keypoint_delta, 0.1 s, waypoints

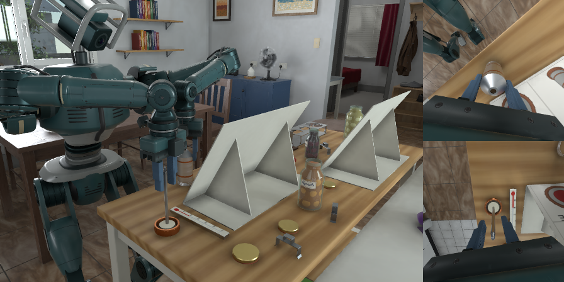R -107 328 692, 0 100 0, 55 1 84, 34. L -83 363 959, 0 100 -1, 100 0 -10, 50. Base. Camera 457, 0 31 95, 100 -1 0

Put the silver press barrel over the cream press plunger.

R504460496463500480521500536 L499470490495499501509501499 B500500500
